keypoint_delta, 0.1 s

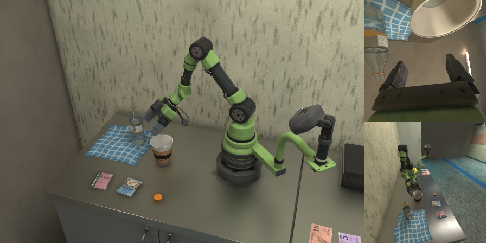R -151 821 1202, -73 64 -25, 33 1 -94, 86. Camera 1867, -2 56 83, 100 3 0

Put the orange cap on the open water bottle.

R485488473513521446570521477
